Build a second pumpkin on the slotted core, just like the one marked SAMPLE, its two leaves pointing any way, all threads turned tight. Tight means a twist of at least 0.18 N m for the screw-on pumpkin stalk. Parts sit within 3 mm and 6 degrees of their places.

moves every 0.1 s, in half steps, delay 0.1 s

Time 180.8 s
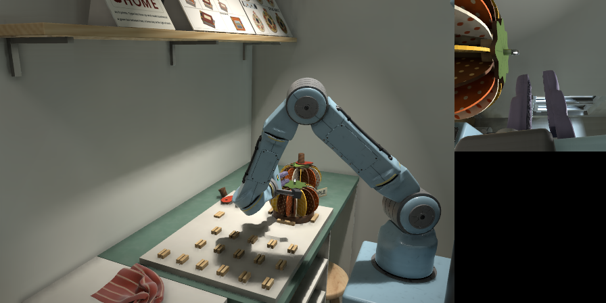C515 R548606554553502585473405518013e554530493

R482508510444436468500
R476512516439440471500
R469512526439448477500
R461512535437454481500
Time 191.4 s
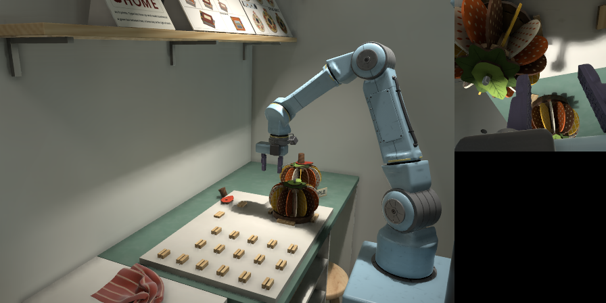C515 R536606572499600500411499546046e597515535

R381580557
R386596554
R400596549
R417586540501498499500
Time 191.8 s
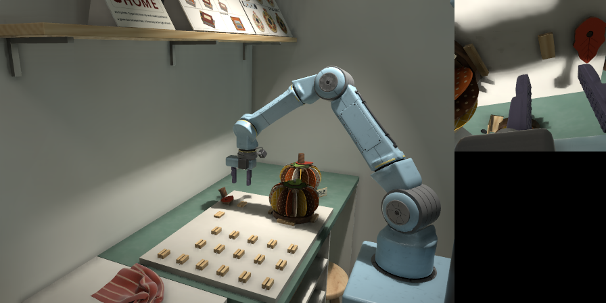C515 R512625583499600499411500546046e576534551

R443562528
R465540516
R486516509
hold
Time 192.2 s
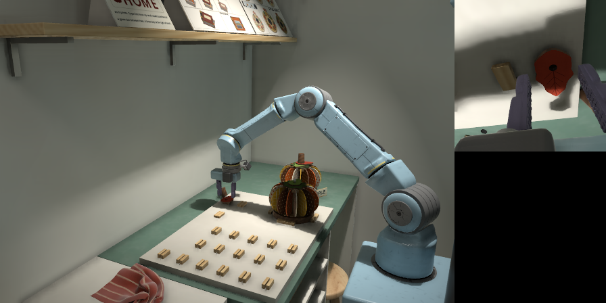C515 R503635587500600500411500545046e567545555

hold
R500500500
hold
R500504497
R499510496500502500500
